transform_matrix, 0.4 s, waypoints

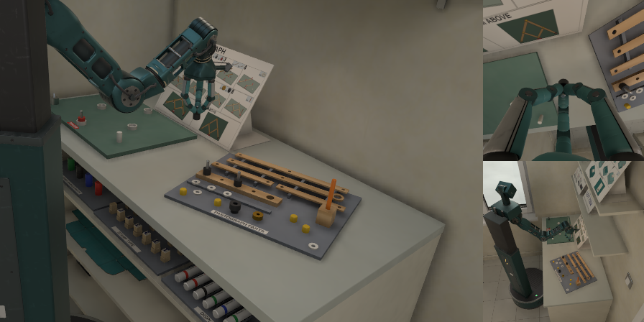R 426 -362 918, -1 0 -100, -100 3 1, 3, tips 0 -10 152, 8 5 152, -9 5 152. Base. Camera -903 -375 1393, 90 -9 -43, -5 -99 12
matrix: -0.032 -0.999 -0.007 0.426 -0.999 0.032 0.001 -0.362 -0.001 0.007 -1.000 0.918; gripper: 0.003; thumb: 0.000 -0.010 0.152; index: 0.008 0.005 0.152; middle: -0.009 0.005 0.152
base: 0.000 0.000 0.000

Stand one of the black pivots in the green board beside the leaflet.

matrix: -0.032 -0.999 -0.003 0.552 -0.999 0.032 0.002 -0.275 -0.001 0.003 -1.000 0.912; gripper: 0.000; thumb: 0.000 -0.003 0.148; index: -0.001 -0.001 0.147; middle: 0.000 -0.001 0.146
